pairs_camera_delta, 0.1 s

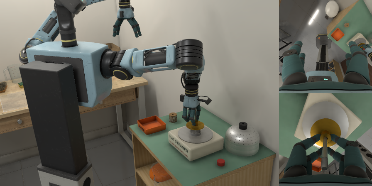R 243 128 1376, 7 92 40, -51 37 -78, 19, tips 19 -17 131, 19 18 131, -19 6 126, -19 -6 126. L -66 -311 1548, 6 92 39, 91 11 -41, 112, tips 19 66 131, 19 -66 131, -19 -66 131, -19 66 131. Base. Camera 813, -6 -92 -39

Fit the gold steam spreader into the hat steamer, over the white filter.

R: position x=+0 y=+0 z=-1 rotation rx=+0.0 ry=-0.1 rz=+0.2 grip=-13 thumb thumb_x=+0 thumb_y=-1 thumb_z=+0 index index_x=+0 index_y=+1 index_z=+0 middle middle_x=+0 middle_y=+1 middle_z=+0 ring ring_x=+0 ring_y=-1 ring_z=+0 | L: position x=+1 y=+0 z=+0 | base forward=+0 left=+0 turn_left=+0.0
